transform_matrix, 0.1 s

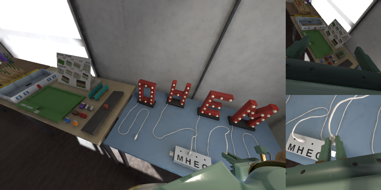R 137 -445 141, 65 -14 -74, -20 -98 1, 11. L 362 445 616, 95 10 -29, 18 -96 23, 110. Base. Head -17 44. Camera 107 -24 687, 68 -21 -70, -29 -96 0
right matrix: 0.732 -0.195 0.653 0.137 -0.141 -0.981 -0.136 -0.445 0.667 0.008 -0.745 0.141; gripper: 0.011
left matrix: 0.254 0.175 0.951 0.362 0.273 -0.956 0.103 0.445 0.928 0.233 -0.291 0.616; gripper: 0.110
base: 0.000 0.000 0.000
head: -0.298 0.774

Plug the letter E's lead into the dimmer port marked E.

right matrix: 0.626 -0.145 0.766 0.143 -0.092 -0.989 -0.112 -0.423 0.774 0.000 -0.633 0.140; gripper: 0.000
left matrix: 0.254 0.176 0.951 0.362 0.273 -0.956 0.104 0.445 0.928 0.233 -0.291 0.616
head: -0.296 0.774
